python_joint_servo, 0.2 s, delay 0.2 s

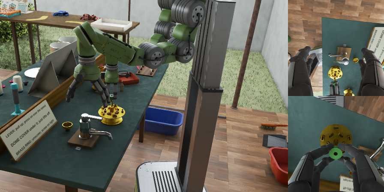R joints -43 8 26 78 120 147 75, 407 104 144, 0 -1 -100, 2 100 -1, 8, tips 19 -13 145, 18 11 145, -18 10 145, -18 -10 145. L joints 30 8 70 41 105 165 -121, 500 437 293, 0 0 -100, 96 -28 0, 126, tips 18 74 147, 18 -74 147, -18 -74 147, -18 74 147. Torso joints 815. Base. Camera 422 1431 796, -12 -89 -43, -99 11 6
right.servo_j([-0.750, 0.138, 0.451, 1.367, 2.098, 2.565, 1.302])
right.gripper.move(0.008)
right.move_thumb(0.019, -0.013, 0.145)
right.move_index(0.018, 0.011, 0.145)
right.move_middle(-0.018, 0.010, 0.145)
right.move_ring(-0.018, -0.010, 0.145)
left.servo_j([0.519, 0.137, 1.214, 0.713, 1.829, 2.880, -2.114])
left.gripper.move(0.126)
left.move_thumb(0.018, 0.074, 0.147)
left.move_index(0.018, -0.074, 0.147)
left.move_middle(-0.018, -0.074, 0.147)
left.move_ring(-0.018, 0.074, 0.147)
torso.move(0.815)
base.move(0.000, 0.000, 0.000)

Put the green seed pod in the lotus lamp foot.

right.servo_j([-0.752, 0.148, 0.430, 1.359, 2.114, 2.546, 1.321])
right.gripper.move(0.000)
right.move_thumb(0.018, -0.002, 0.140)
right.move_index(0.020, -0.005, 0.137)
right.move_middle(-0.016, -0.002, 0.139)
right.move_ring(-0.016, 0.004, 0.138)
